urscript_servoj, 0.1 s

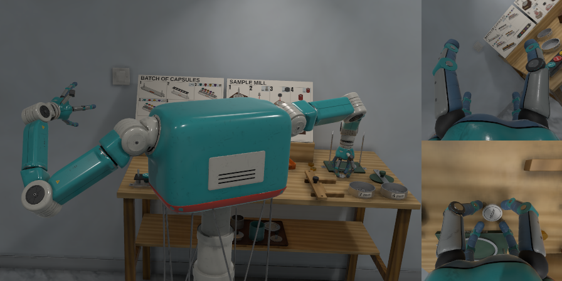R joints 20 94 -64 60 123 -56 -58, 258 -757 20, 1 3 -100, 94 34 1, 46, tips 0 -30 123, 30 0 123, 0 29 123, -30 0 123. L joints 1 54 35 123 -72 56 -115, 415 375 385, 72 -69 -7, -69 -72 2, 126, tips 0 73 123, 73 0 123, 0 -73 123, -73 0 123. Torso joints 458. Base. Camera -1316 671 844, 85 -41 -32, -43 -90 4
servoj([0.3578, 1.6469, -1.1112, 1.0447, 2.1499, -0.9782, -1.0203]) # right
rq_move(163) # right
set_thumb([0.000, -0.030, 0.123]) # right
set_index([0.030, 0.000, 0.123]) # right
set_middle([0.000, 0.029, 0.123]) # right
set_ring([-0.030, 0.000, 0.123]) # right
servoj([0.0152, 0.9396, 0.6056, 2.1476, -1.2623, 0.9794, -2.0012]) # left
rq_move(0) # left
set_thumb([0.000, 0.073, 0.123]) # left
set_index([0.073, 0.000, 0.123]) # left
set_middle([0.000, -0.073, 0.123]) # left
set_ring([-0.073, 0.000, 0.123]) # left
set_torso([0.458])
set_base([0.000, 0.000, 0.0000])

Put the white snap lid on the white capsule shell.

servoj([0.3950, 1.6259, -1.1788, 1.0230, 2.1739, -0.9539, -1.0372]) # right
rq_move(173) # right
set_thumb([0.000, -0.025, 0.123]) # right
set_index([0.025, 0.000, 0.123]) # right
set_middle([0.000, 0.026, 0.123]) # right
set_ring([-0.026, 0.000, 0.123]) # right
servoj([0.0158, 0.9398, 0.6035, 2.1483, -1.2642, 0.9781, -2.0003]) # left
